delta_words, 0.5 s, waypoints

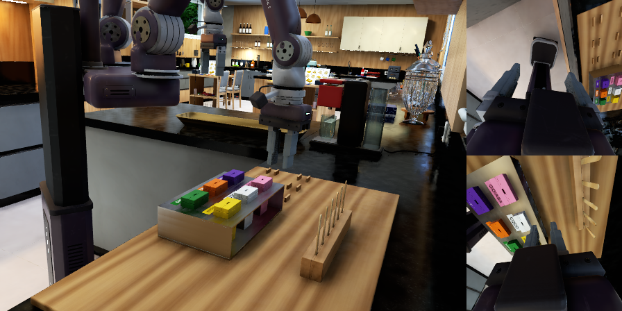R 112 215 759, -2 100 0, 81 1 -58, 26. L -70 67 1316, 0 100 0, 54 0 -84, 94. Base. Camera 404, 1 27 96, 100 -6 0

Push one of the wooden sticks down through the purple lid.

R right 166 down 21 away 50 ccw 7 tipright 1 L right 1 B500500500
